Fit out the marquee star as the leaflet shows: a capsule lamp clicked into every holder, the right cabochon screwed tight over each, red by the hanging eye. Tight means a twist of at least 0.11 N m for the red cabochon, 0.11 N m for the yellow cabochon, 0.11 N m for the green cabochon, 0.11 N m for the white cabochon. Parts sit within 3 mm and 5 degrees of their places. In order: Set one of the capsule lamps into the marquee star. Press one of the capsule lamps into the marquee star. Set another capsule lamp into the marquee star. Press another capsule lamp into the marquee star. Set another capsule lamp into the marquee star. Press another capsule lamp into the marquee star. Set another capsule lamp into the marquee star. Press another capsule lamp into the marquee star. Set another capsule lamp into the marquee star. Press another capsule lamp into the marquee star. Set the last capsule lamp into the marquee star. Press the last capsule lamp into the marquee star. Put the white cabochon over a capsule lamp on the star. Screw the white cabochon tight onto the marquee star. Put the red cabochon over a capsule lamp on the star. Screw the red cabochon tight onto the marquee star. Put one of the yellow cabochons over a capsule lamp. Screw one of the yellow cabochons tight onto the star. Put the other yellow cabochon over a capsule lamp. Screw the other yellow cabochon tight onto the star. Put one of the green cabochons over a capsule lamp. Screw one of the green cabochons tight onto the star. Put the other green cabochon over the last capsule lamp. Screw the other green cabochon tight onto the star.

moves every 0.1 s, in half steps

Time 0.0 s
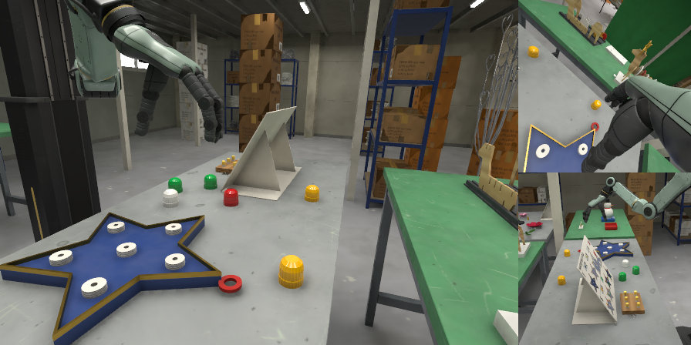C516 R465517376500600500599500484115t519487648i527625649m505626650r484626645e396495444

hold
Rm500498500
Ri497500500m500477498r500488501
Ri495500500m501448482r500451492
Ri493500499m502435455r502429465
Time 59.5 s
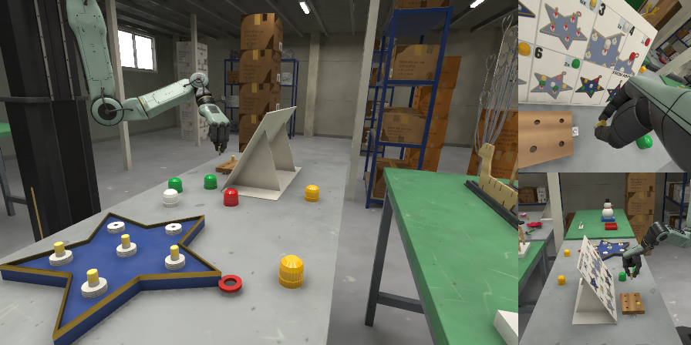C516 R464554515500600501559501419001t519541648i522569650m508553577r487550569e368521506

R478500398
R476502397498502499500m500501499r500501499
R476500397
R476500397
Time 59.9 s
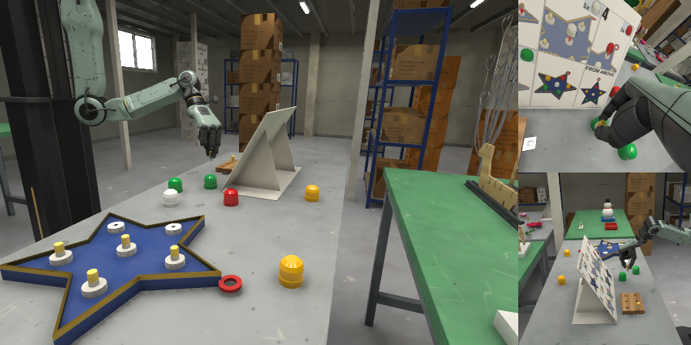C516 R459553492500600502558501419002t519541648i522569650m508554576r486551567e358521502

R475502399
R472502400
R472500402
R471500403496502498500
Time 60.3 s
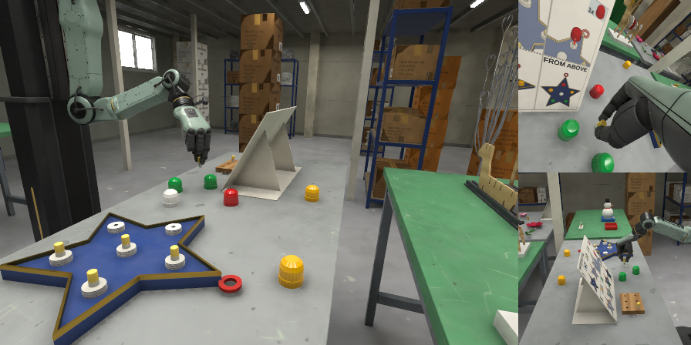C516 R454553470500600501558501419002t519541648i522569650m508554576r486551567e352520505

R471500403
R468502404
R466502406
R463502407497502501500
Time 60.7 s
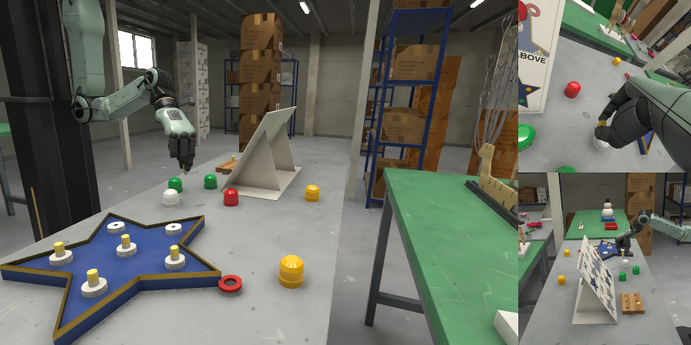C516 R447554449500600501558501418002t519541648i522569650m508554576r486551567e352520509

R461500406
R462500404
R460500403
R458502402t502510497
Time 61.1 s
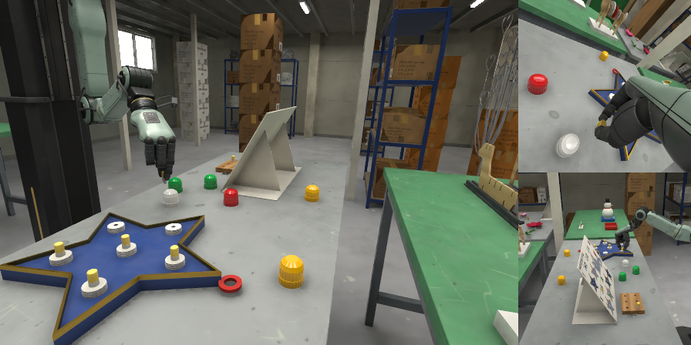C516 R438554427500600501557501418002t519541648i522569650m508554576r486551567e358521508

R458500402
R458502402
R460504403
R461508406
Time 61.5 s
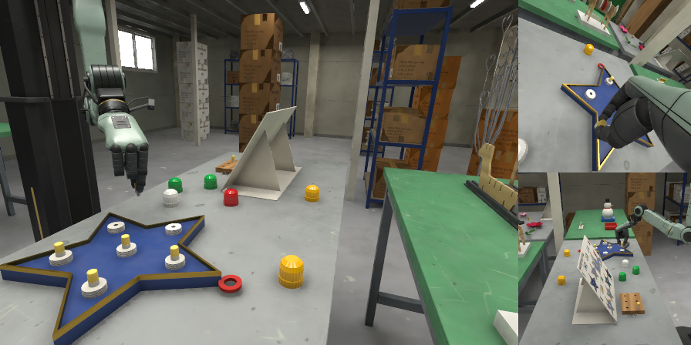C516 R429554406500600501557500418002t520541648i522569650m508554576r486551567e366521500

R463514411
R470520431
R479524457498502499500
R490518478
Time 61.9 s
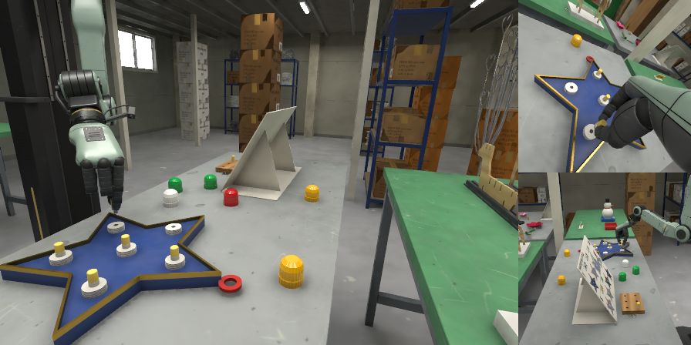C516 R424559392500600501557500418002t520541648i522569650m508554576r486551567e369520491

hold
R502500501
R502500501
hold
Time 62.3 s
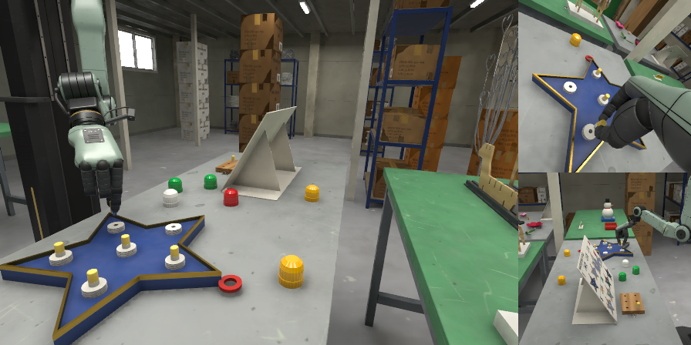C516 R424559392500600500557500418002t520541648i522569650m508554576r486551567e369520491

R500510500
R497526501
R497528501
R499520502
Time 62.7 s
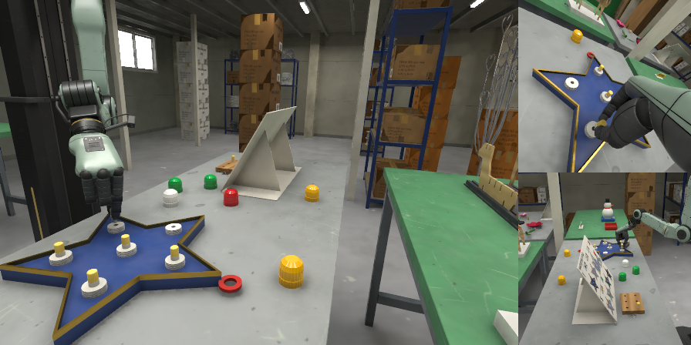C516 R423564392500600500557500418002t520541648i522569650m508554576r486551567e368520492

R500514500
R500516500
R500512500
hold
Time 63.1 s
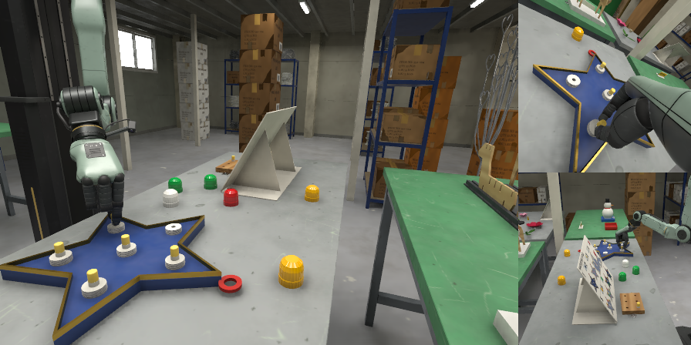C516 R423567392500600500557500418002t520541648i522569650m508554576r486551567e368520492

hold
hold
R500502500t501505499i501495499
Rt500499500i500501500
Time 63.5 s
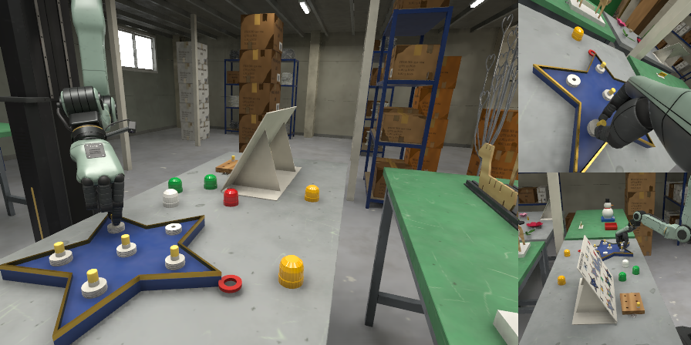C516 R423567392500600500557500418002t520541648i522570651m508554576r486551567e368520492

R500502500
Rt500499500
Rt500499500i500501500
Rt500499500i500502500
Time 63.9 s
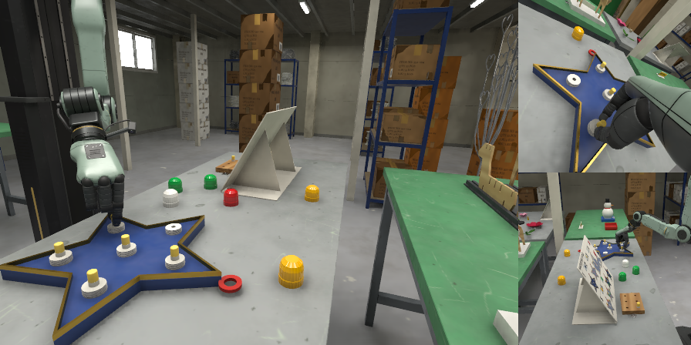C516 R423567392500600500557500418005t520539649i522571651m508554576r486551567e368520492

Rt500496500i499504500
hold
Rt500498500i499504500m500501504r500498505
Rm500498508r500499506
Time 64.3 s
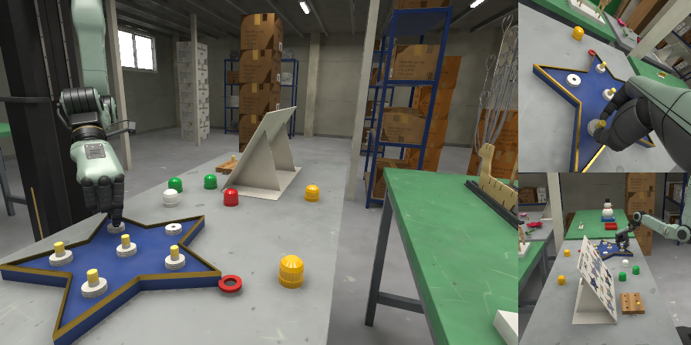C516 R423567392500600500557500418011t520535649i521575651m508555578r487550570e368520492

Rt500501500m500496508r500499506
R500496500t499500500m500499507r500499507
R499478502t500497500i499503499r500499506
R498462506t500497500m500502504r500499505
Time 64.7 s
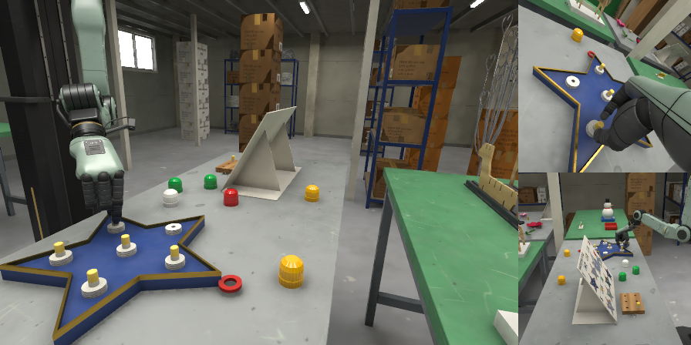C516 R423564392500600500557500418012t519534649i521577650m508553586r487549578e368520492

R492466514m500500503
R486478522m500500502
R486492522m500499502
R490506520
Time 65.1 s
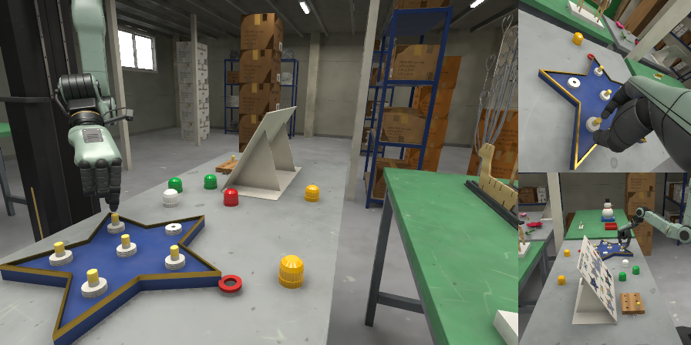C516 R420560396501600500557499418014t519533649i520579650m508552589r487549579e367521496

R494520510
R499526502
R500528500
R498532504i500502501
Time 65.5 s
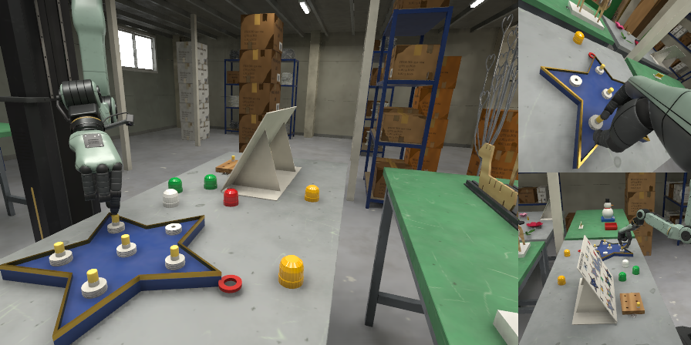C516 R421563396502600498557498418012t519533649i521576649m508552590r487549580e366521497

R496532505503500503500
R496528505i499505502
R496508505
R496488505i499506502
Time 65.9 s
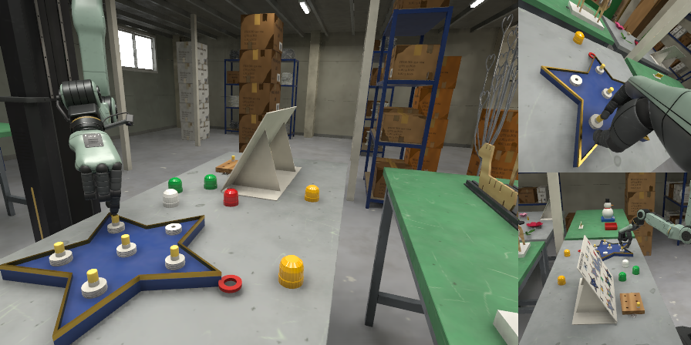C516 R420562397501600499557498418013t519533649i520579650m508552590r487549580e366521498

R499486502i499505502
Ri500501500
Ri500498499
Ri500497499
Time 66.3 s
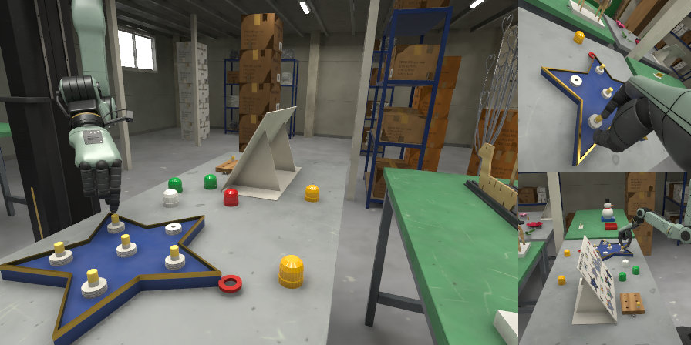C516 R420561397500600500557500418014t519533649i520580650m508552590r487549580e366521497

R502498501
R506488507
R513476521
R528476548
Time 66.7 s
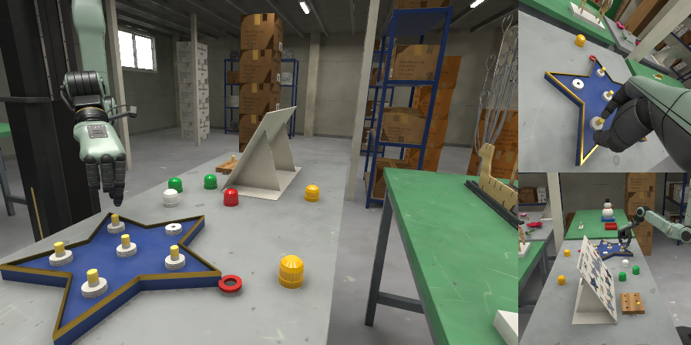C516 R422557401500600500557500418014t519533649i520579650m508552590r487549580e366521498

R540484575
R548492587500498500500
R553496591
R553498591
